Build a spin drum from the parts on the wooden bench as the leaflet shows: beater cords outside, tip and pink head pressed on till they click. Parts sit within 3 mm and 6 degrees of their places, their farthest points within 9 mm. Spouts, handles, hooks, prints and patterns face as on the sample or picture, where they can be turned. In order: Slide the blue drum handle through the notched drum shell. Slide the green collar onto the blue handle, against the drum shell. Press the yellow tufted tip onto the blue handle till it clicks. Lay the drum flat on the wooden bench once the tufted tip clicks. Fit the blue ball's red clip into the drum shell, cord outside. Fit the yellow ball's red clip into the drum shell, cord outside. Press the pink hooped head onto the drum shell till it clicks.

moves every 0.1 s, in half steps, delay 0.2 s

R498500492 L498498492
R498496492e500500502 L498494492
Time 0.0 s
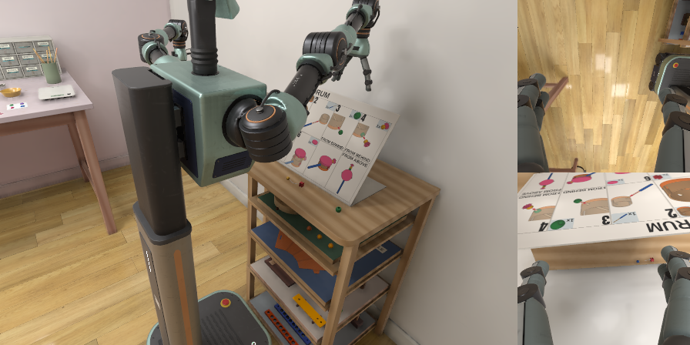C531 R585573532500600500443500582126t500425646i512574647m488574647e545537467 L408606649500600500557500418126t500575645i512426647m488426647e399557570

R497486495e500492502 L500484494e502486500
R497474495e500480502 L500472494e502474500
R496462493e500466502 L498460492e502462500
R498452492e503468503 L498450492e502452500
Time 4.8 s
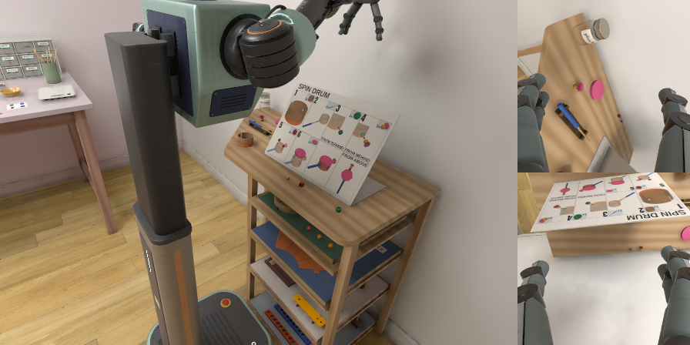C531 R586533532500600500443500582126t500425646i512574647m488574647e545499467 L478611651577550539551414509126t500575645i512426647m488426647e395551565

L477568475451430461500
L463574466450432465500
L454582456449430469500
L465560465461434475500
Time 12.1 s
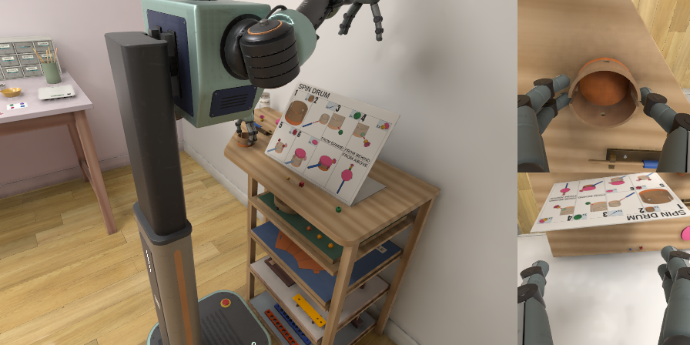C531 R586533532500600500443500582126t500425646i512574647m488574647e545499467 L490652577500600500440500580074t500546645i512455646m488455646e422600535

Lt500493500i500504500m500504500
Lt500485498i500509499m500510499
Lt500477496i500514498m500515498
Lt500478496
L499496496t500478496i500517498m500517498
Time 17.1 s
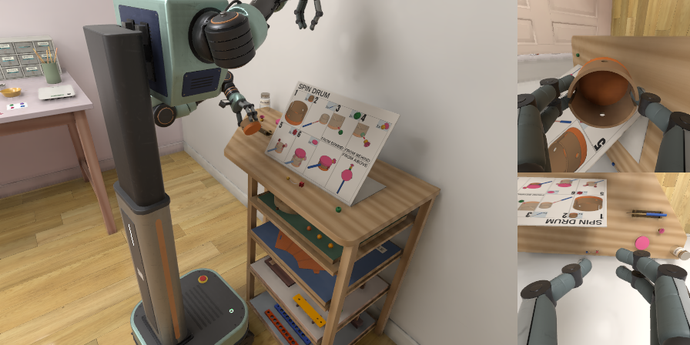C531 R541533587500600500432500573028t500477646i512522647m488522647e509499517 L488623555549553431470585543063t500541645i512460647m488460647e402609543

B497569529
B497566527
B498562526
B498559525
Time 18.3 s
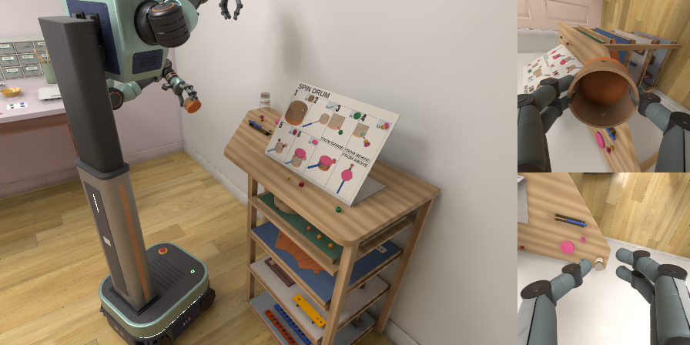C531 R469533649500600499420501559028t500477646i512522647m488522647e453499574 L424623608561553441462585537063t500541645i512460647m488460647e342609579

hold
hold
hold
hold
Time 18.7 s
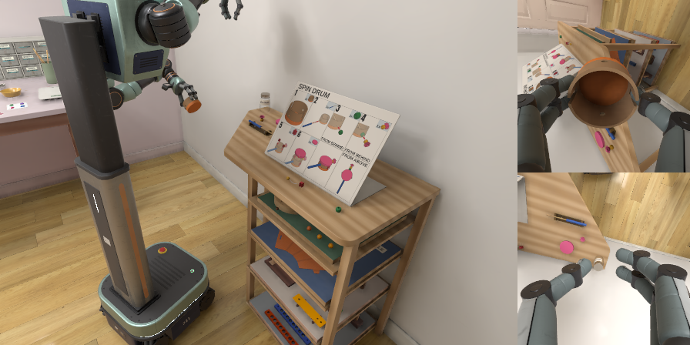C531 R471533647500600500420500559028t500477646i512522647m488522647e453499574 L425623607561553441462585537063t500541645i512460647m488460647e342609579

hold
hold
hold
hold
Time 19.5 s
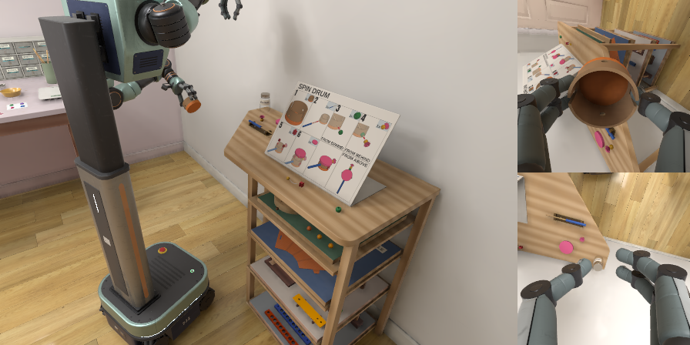C531 R470534648500600500420500560028t500477646i512522647m488522647e453500574 L424623607561553441462585537063t500541645i512460647m488460647e342609579

R518538506502522501500e514530507
R524550504501526504500e518544508
R528562505501532504500e521554509
R531572507503540503500e523562511
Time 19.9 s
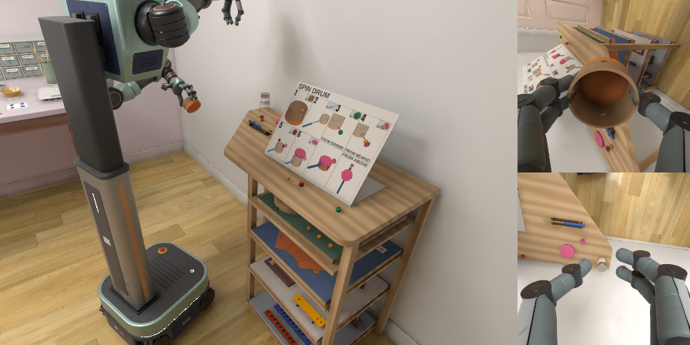C531 R474542650498600501430498572028t500477646i512522647m488522647e456506576 L424623607561553441462585537063t500541645i512460647m488460647e342609579

R532580506503544503500e523570509
R535592502501548504500
R536600497501552504500
R537610491499556504500
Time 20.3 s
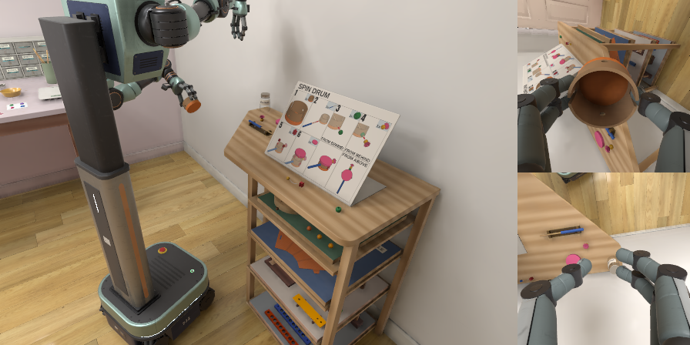C531 R481560653496600503457496590028t500477646i512522647m488522647e460521577 L425623607561553441462585537063t500541645i512460647m488460647e342609579

R535612485499558502500
R533610482499556502500
R533618473499558502500
R529616466498558500500
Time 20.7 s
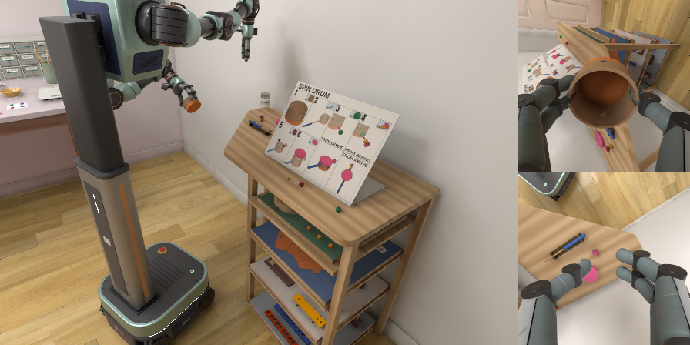C531 R489585651494600504499496600028t500477646i512522647m488522647e464541576 L425623607561553441462585537063t500541645i512460647m488460647e342609579

R525610461496556499500
R522606455496556499500
R521602452498554499500
R517594451497548497500
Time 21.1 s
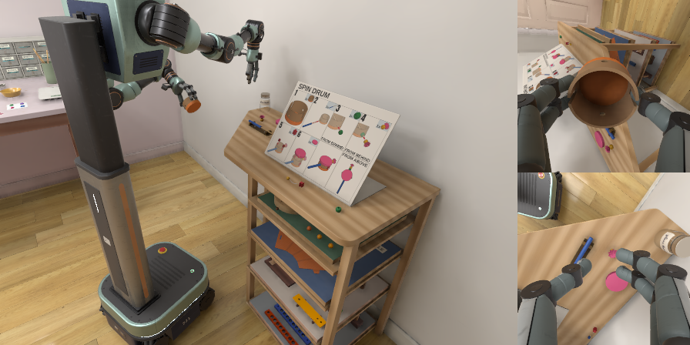C531 R495609644495600503541499591028t500477646i512522647m488522647e464560570 L425623607561553441462585537063t500541645i512460647m488460647e342609579

R513582452495542497500
R509570454495538497500
R506558459497532497500
R505550464497528497500
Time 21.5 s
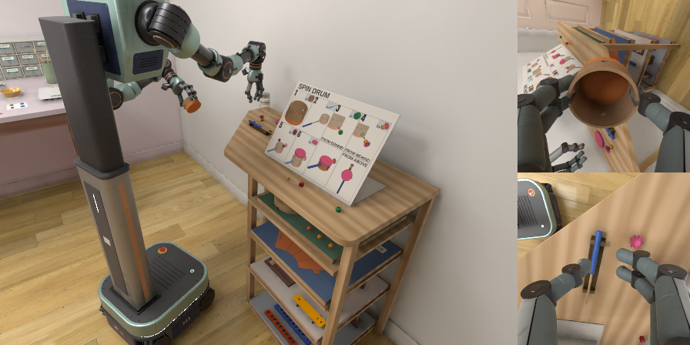C531 R499628634498600501569500573028t500477646i512522647m488522647e462574563 L425623607561553441462585537063t500541645i512460647m488460647e342609579

R503536470500520498500
R501524479500514498500
R499512488
R499502494500502500500
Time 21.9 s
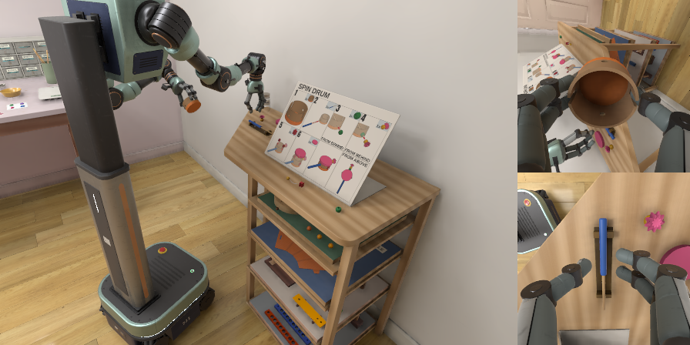C531 R500637628500600500580500560028t500477646i512522647m488522647e461581558 L425623607561553441462585537063t500541645i512460647m488460647e342609579

hold
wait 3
R499496496
hold
R499496496
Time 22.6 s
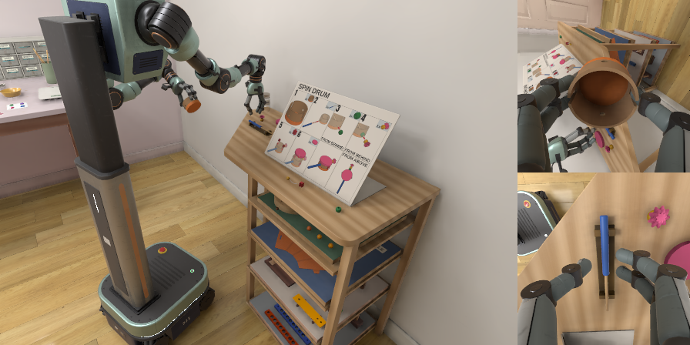C531 R500638627500600500580500560028t500477646i512522647m488522647e460581558 L425623607561553441462585537063t500541645i512460647m488460647e342609579

hold
R497498497
hold
R501504496
R506512492500502500500
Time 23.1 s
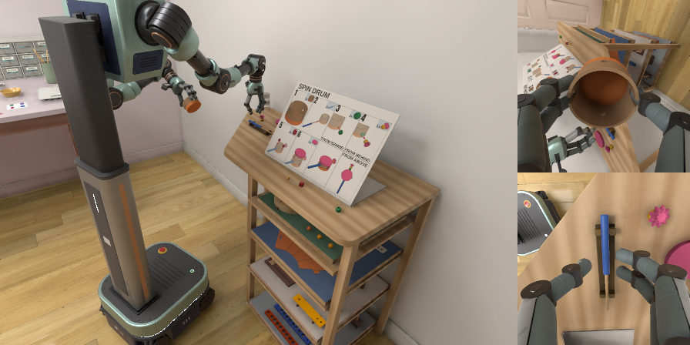C531 R500638627500600500580500560028t500477646i512522647m488522647e460581557 L425623607561553441462585537063t500541645i512460647m488460647e342609579

R509518487
R509520487500502500500
R506514492
hold
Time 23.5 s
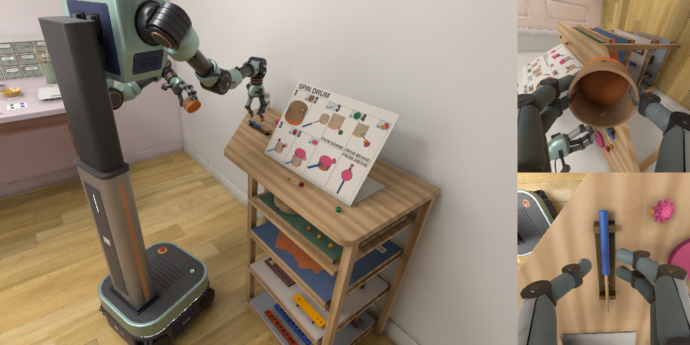C531 R501641625500600500581500559028t500477646i512522647m488522647e461582556 L425623607561553441462585537063t500541645i512460647m488460647e342609579

R499498496
hold
hold
R500508498
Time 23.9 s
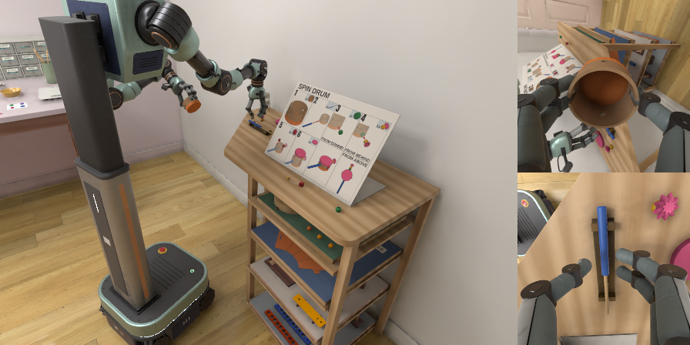C531 R502642625500600500581500558028t500477646i512522647m488522647e462582556 L425623607561553441462585537063t500541645i512460647m488460647e342609579

R500524498
R500534498
R500536498
R500532498
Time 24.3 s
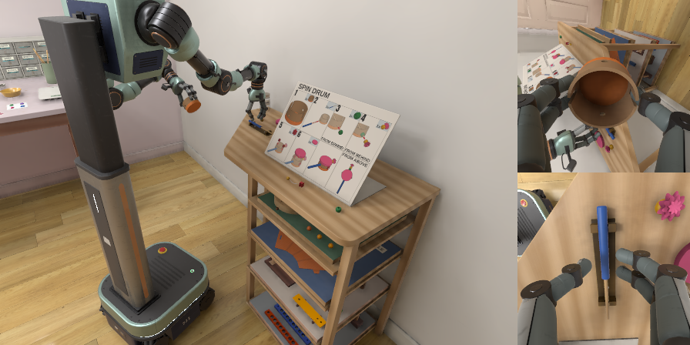C531 R502647625500600500581500558028t500477646i512522647m488522647e462582556 L425623607561553441462585537063t500541645i512460647m488460647e342609579

R499522496
R499512496
hold
hold
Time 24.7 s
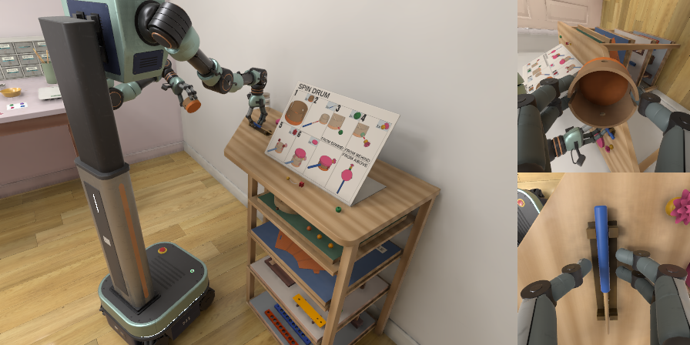C531 R502653625500600500581500558028t500477646i512522647m488522647e463581557 L425623607561553441462585537063t500541645i512460647m488460647e342609579

Rt500506500i500495500m500495500
hold
Rt500506500i500495500m500495500
Rt500506500i500495500m500495500
Rt500506500i500495500m500495500
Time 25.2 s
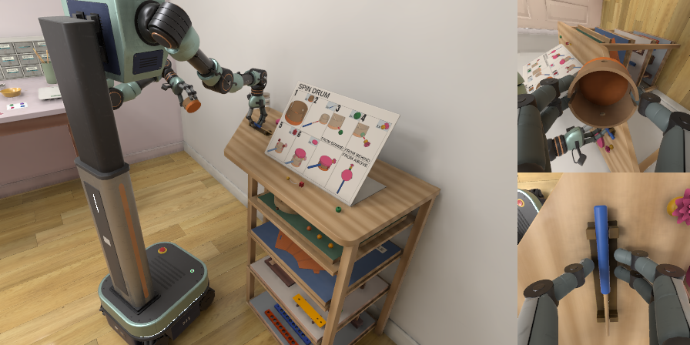C531 R502653625500600500581500558019t500482646i512518647m488518647e463581557 L425623607561553441462585537063t500541645i512460647m488460647e342609579

Rt500506500i500495500m500495500
Rt500506500i500495500m500495500
Rt500507497i500494498m500494498
Rt500519490i500485493m500485493
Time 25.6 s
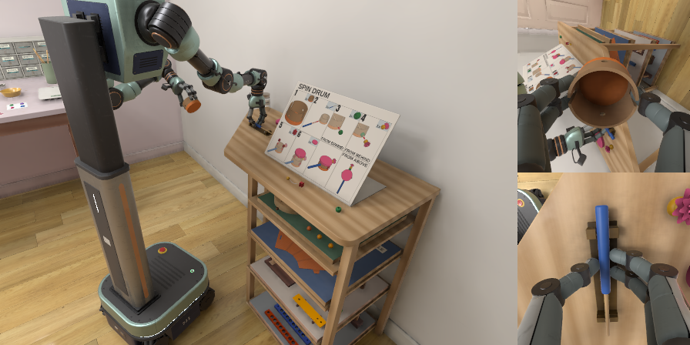C531 R502653625500600500581500558010t500487646i512514647m488514647e463581557 L425623607561553441462585537063t500541645i512460647m488460647e342609579

Rt500529482i500477488m500477488
Rt500530480i500476487m500476487
Rt500530481i500475487m500475487
R500494498
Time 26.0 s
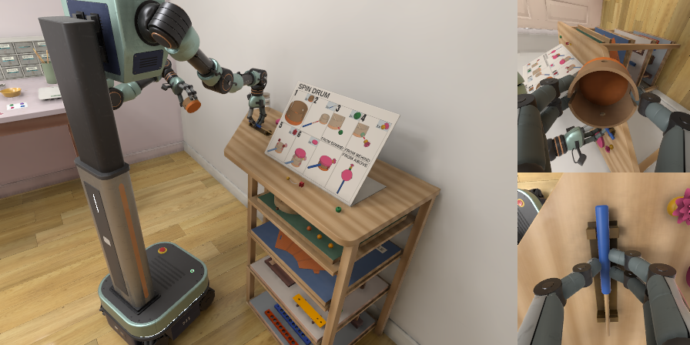C531 R502653625500600500581500558006t500490645i512513647m488513647e463581557 L425623607561553441462585537063t500541645i512460647m488460647e342609579

R500488498
R500480498
R500468498
R497460497
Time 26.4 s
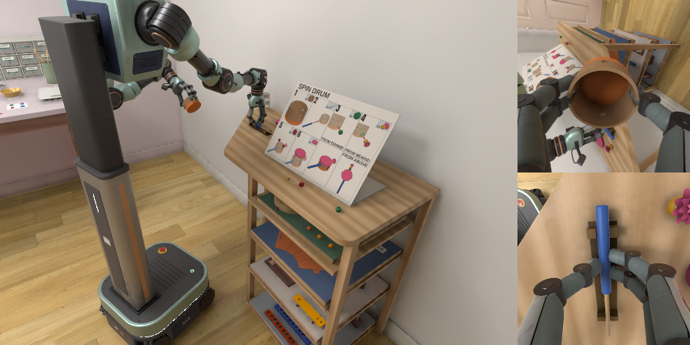C531 R502652625500600500581500558005t500490645i512513646m488513646e463581556 L425623607561553441462585537063t500541645i512460647m488460647e342609579

R497462497
R497470497
R500482498
hold
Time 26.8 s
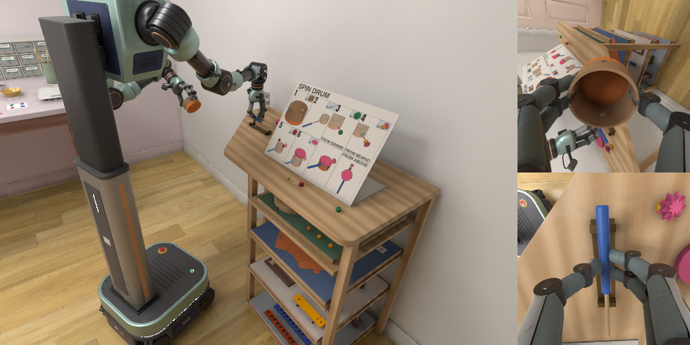C531 R502644625500600500581500558005t500490645i512513646m488513646e462582556 L425623607561553441462585537063t500541645i512460647m488460647e342609579

hold
hold
R497486503504490501500 L510488508501498496500
R494474510511478501500 L526478520504496493500
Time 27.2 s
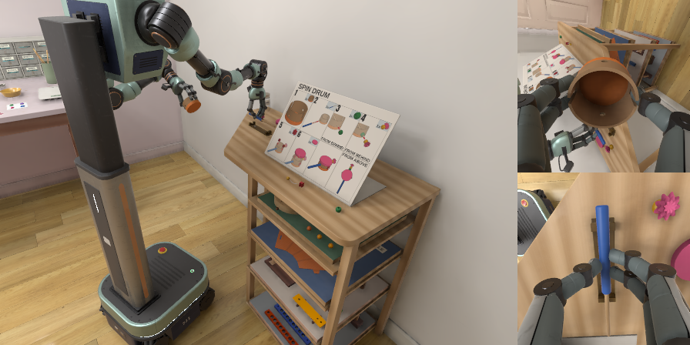C531 R502643625500600500581500558005t500490645i512513646m488513646e462582556 L425623607561553441462585537063t500541645i512460647m488460647e342609579

R492464516517464504500 L540466535507494488500
R493454522522450505500 L553456547508492484500
R494448524528434505500 L565446556512490481500
R493448522533424502500 L576440564513488478500
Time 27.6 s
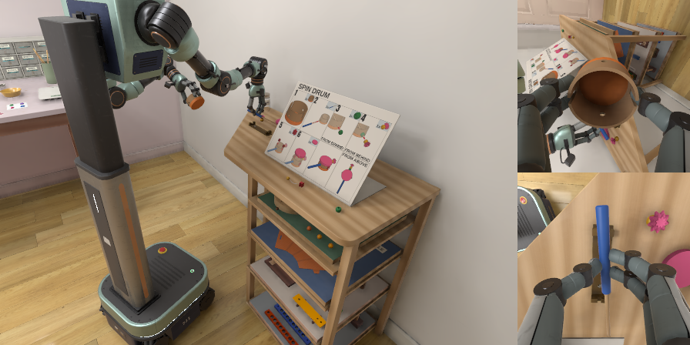C531 R501637628497600509568495574005t500490645i512513646m488513646e462584555 L431617613566551445467586539063t500541645i512460647m488460647e347608585

R494454518537420499500 L581434569513488476500
R494462516540420496500 L579430569513488476500
R493470514542424494500 L574428564513488478500
R491472513545426491500 L574422564513488478500
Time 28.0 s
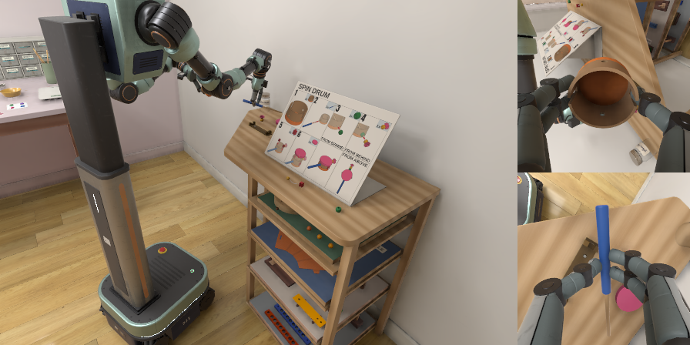C531 R499627634485595529518474595005t500490645i512513646m488513646e465586551 L448604628578543455478587544063t500541645i512460647m488460647e359604595

R486468512550428487500 L571416563513490478500
R485466514552434487500 L566416560514490480500
R479460515555440488500 L564414558514490480500
R475452516559442487500 L566408558514492480500
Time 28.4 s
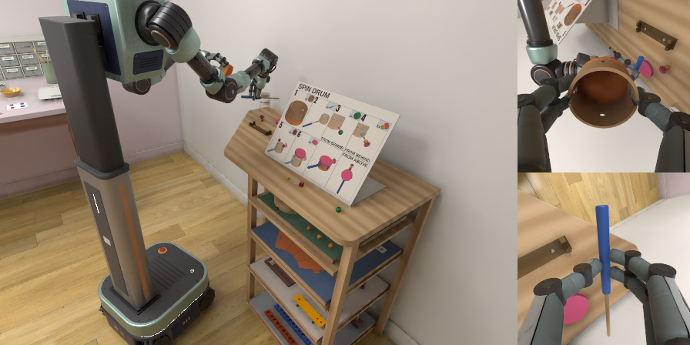C531 R497620638471582549467444576005t500490645i512513646m488513647e468588545 L464587643587534464488585551063t500541645i512460647m488460647e370596605

R469442518561450487500 L562410553514494482500
R465430517565454488500 L563404554515494484500
R462420514566460490500 L559406553516494488500
R460412512566464492500 L559402553518496489500
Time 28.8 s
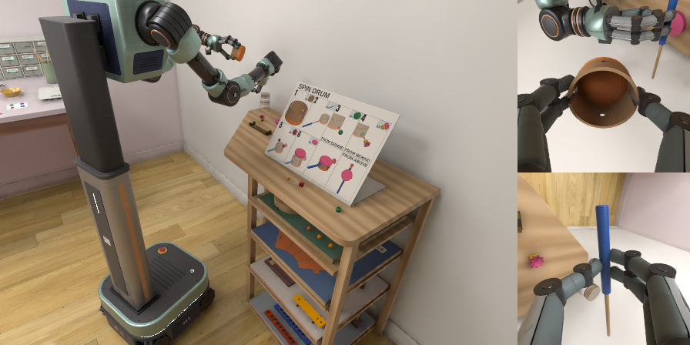C531 R491609643454560565438425525005t500490645i512513646m488513647e470590542 L479568656593525472497580559063t500541645i512460647m488460647e381583616

R461410508562470493500t500528483i500474487m500474487 L556406552521498493500
R465414507558476494500 L552412553522502497500
R474434504541484498500 L536434547523504502500
R484452504527490500500 L522450540526506506500
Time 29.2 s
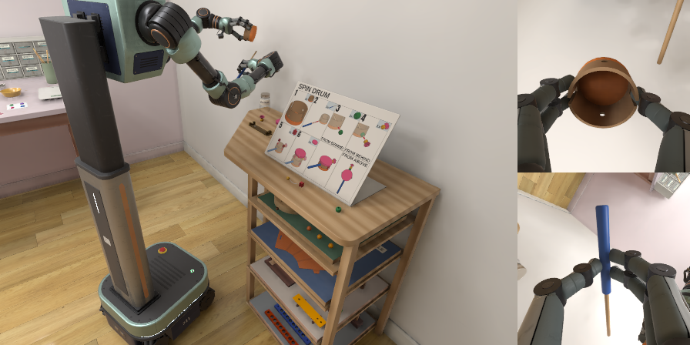C531 R483590645439530574434430474005t500490645i512513646m488513647e471590541 L493547668595522476501571570063t500541645i512460647m488460647e391561626

R491464506516494500500 L511468526524506506500
R499468511510496500500 L498486507517504502500
R505474511 L490504492510502500500
R503486505 L490510492504500501500
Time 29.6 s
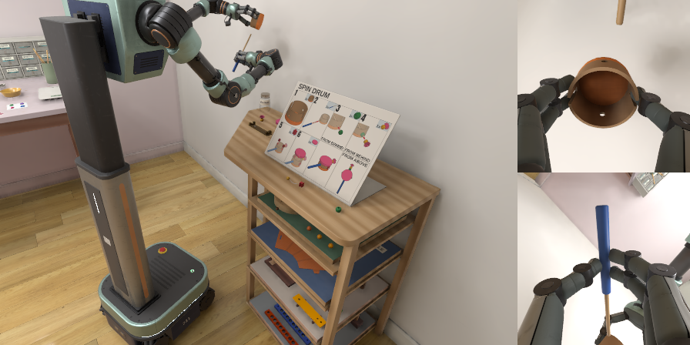C531 R480579647434516573436437456005t500490645i512513646m488513647e472588543 L498538676593529476503558581063t500541645i512460647m488460647e393542631

R500494500
hold
hold
hold
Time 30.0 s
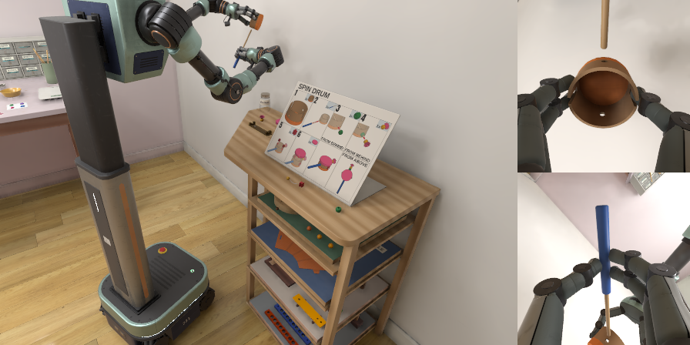C531 R481577649434516573436438455005t500490645i512513646m488513647e472587544 L497540676592530477503556583063t500541645i512460647m488460647e393545631

hold
L495498495
L492498494
hold
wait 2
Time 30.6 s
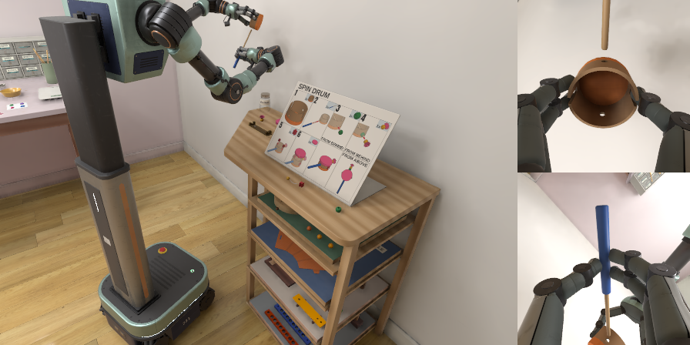C531 R481577649434516573436438455005t500490645i512513646m488513647e472587544 L497540675592530477503556583063t500541645i512460647m488460647e393546631

L492502494
L487508491500500498500
L485510489
L487510489
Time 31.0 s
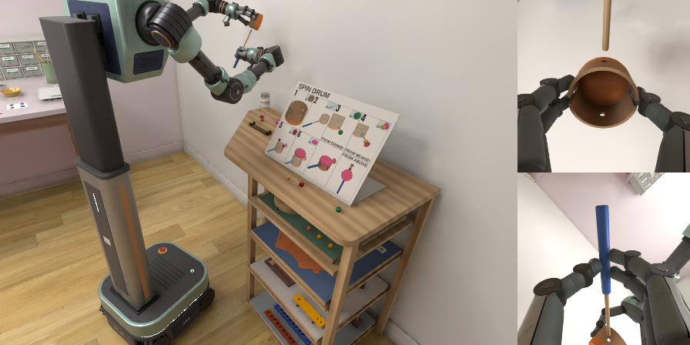C531 R481577649434516573436438455005t500490645i512513646m488513647e472587544 L496540675592530477503556583063t500541645i512460647m488460647e392549630

L491510488
L491510488
L493508489
hold
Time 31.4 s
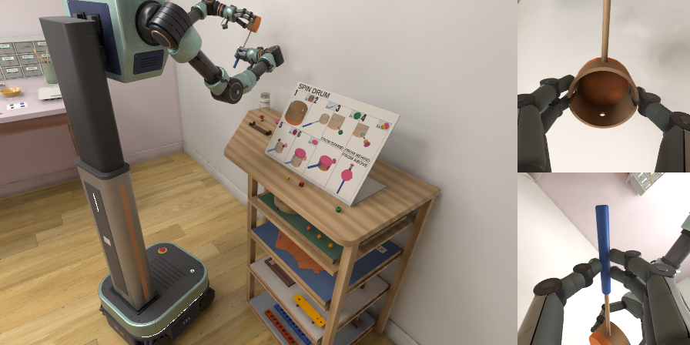C531 R481577648434516573436438455005t500490645i512513646m488513647e472587544 L494543673593529477503556583063t500541645i512460647m488460647e391554629

hold
hold
L500498498
L502492500
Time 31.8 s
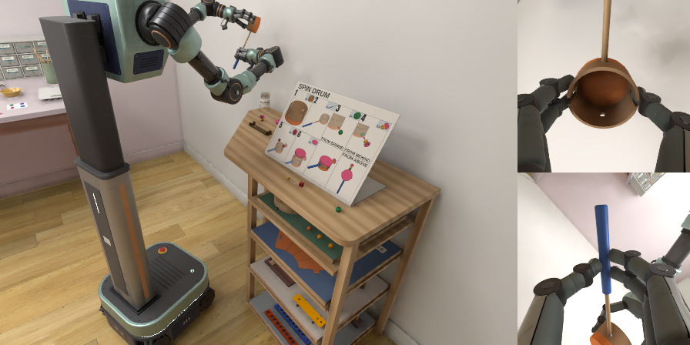C531 R481578648434516573436438455005t500490645i512513646m488513647e472587544 L494543673593529477503556583064t500541645i512460647m488459647e391555629

L502488501
L503486503
L500486502
hold
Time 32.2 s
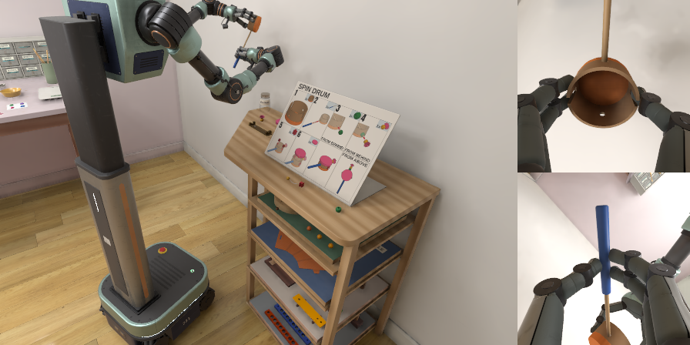C531 R481576649434515573436438455005t500490645i512513647m488513647e472587544 L495542674592530476503556583064t500541645i512460646m488459647e392551630

hold
L497494497503498497500
L494496493503496495500
L494500491
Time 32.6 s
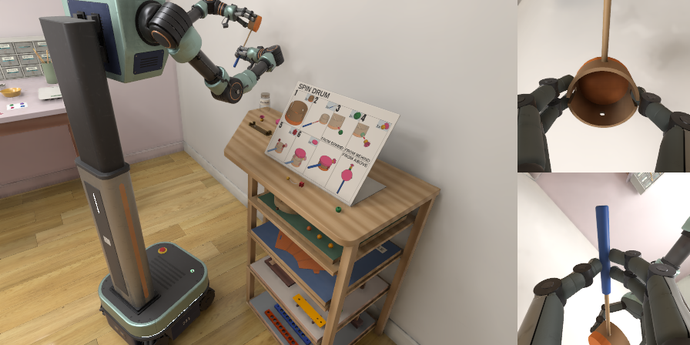C531 R481576649434515574436438455005t500490645i512513646m488513647e472587544 L495541674593530477503555583064t500541645i512459646m488459647e392551630

L494502491
hold
hold
hold
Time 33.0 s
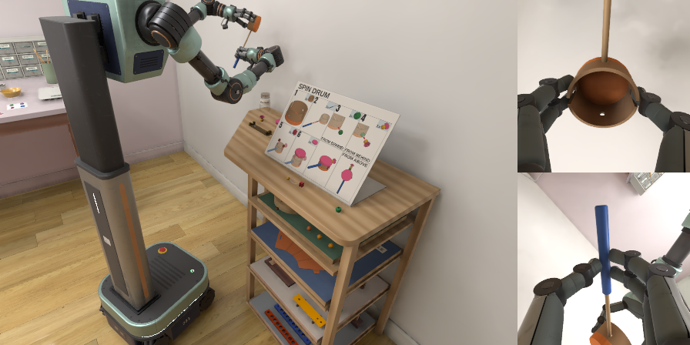C531 R481577648434516573436438455005t500490645i512513646m488513647e472587544 L494542673593528478503555584064t500541645i512460646m488459647e391555629

hold
Rt500528484i500474486m500473486 L500492500
L502486501
L503480505
R497502497 L503480505
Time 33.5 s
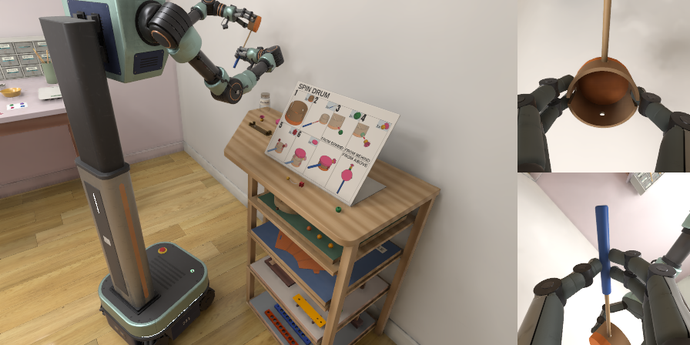C531 R481576649434515574436438455005t500490645i512513646m488513646e472587544 L495541673593529478503555583064t500541645i512460646m488459647e392553629

L501482504
hold
hold
hold
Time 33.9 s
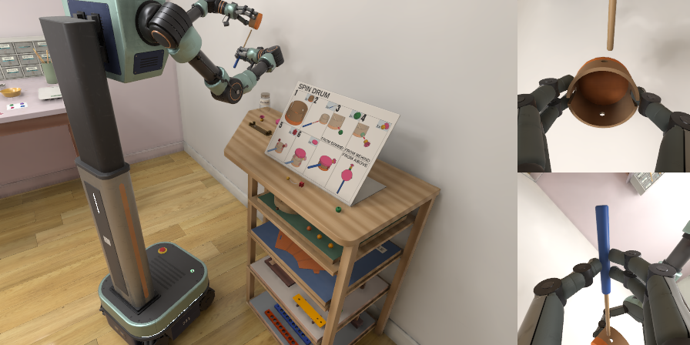C531 R481577649434516573436438455006t500490645i512512646m488512646e472587544 L496539675593528478503555583064t500541645i512460647m488459647e392550630

L495506497
L493514498500502502500
hold
L495502495
L494504491
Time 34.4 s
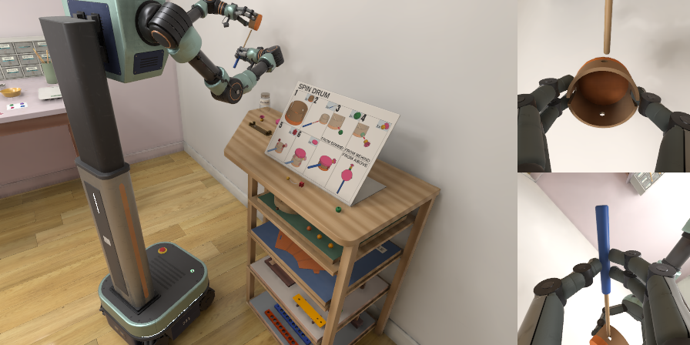C531 R481577649434516573436438455006t500490645i512512646m488512646e472587544 L495541675593529477503555583064t500541645i512460647m488459647e392550630

L491508488
L491510488
L491510488
Li500517498m500517497
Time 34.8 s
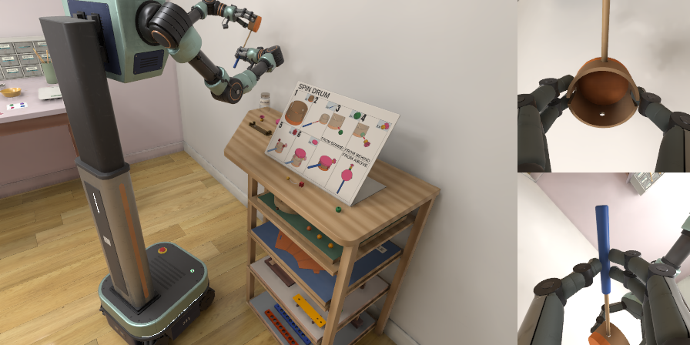C531 R481577649434516573436438455006t500490645i512512646m488512646e472587544 L494542674593529477503555584064t500541645i512460647m488459647e391554629

hold
hold
L498500499
L500492502
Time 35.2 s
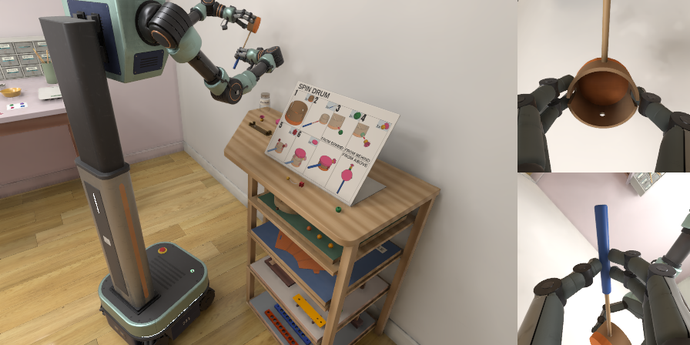C531 R481578648434516573436438455006t500490645i512512646m488513646e472587544 L494543673593529478503555584064t500541645i512459647m488459647e391555629

L501486504
L501486504
L500488502
hold
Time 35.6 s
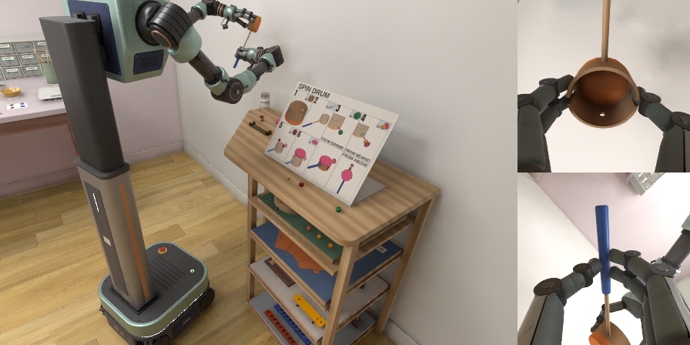C531 R481577649434516573436438455005t500490645i512512646m488512646e472587544 L495542674593529477503555583064t500541645i512459647m488459647e392552630

hold
L495494497
L495498495500500500500
L494500493
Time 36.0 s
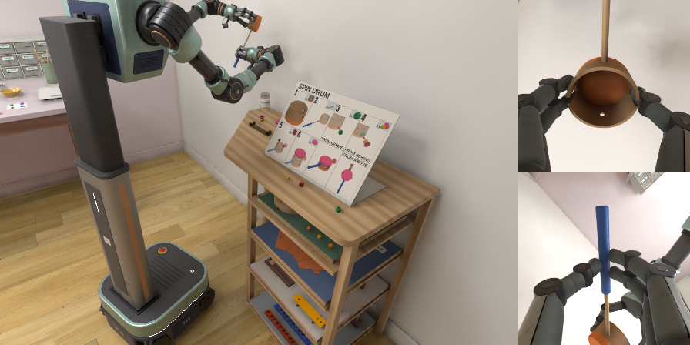C531 R481576649434515574436438455005t500490645i512512646m488512646e473587544 L495542674593530477503555583064t500541645i512459647m488459647e392551630

L494502493
hold
L497500495
hold
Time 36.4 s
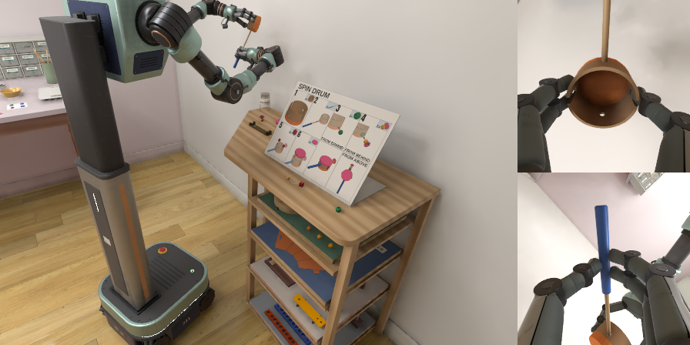C531 R481577649434516573436438455005t500490645i512512646m488512646e472587544 L494542674593530477503555583064t500541645i512459647m488459647e391553629

hold
L494504493
L491508490
L491512488
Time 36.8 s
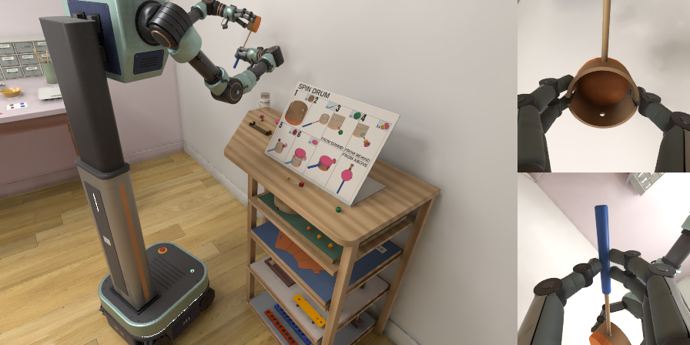C531 R481577648434516573436438455005t500490645i512512646m488512646e472587544 L494542673593529477503555583064t500541645i512459647m488459647e391553629

L490514486
L493514487
hold
hold
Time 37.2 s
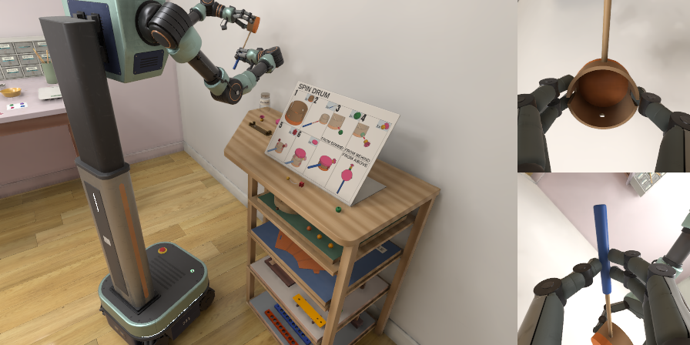C531 R481578648434516573436438455005t500490645i512512646m488513646e472587543 L493543672593529478503555584064t500541645i512459647m488459646e391557628

hold
L498510492500506508500t500473494i500521496m500522496
L500510492503510514500t500472494i500522497
L498510490503510514500i500522496
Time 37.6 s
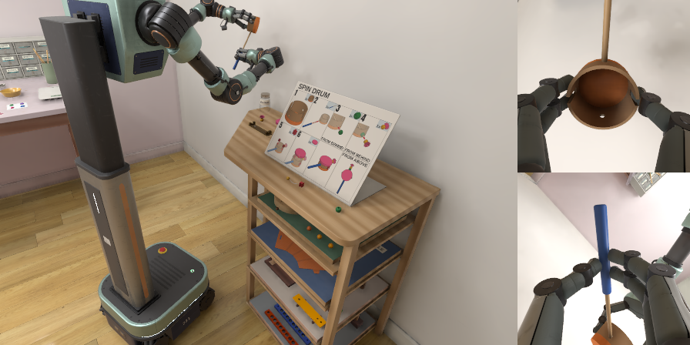C531 R481578648434516573436438455005t500490645i512512646m488512646e472587543 L493543672593530477503554584064t500541645i512459647m488459646e391555628

L496512491502508510500
L493514489
L493516489
L493514489499502504500
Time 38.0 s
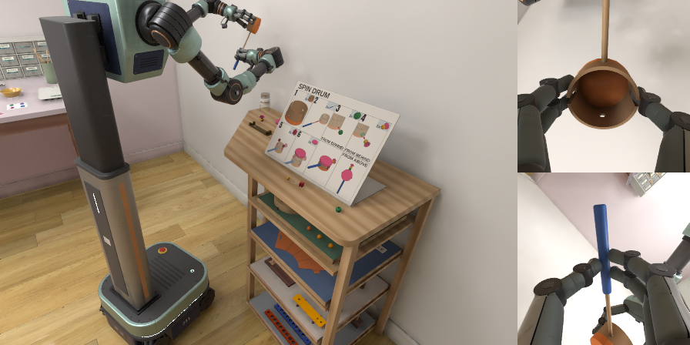C531 R481578648433516573436438455005t500490645i512512646m488513646e472587543 L494544672590536473504552585064t500541645i512460647m488459646e392550630

hold
hold
L496512491
hold
L491518488
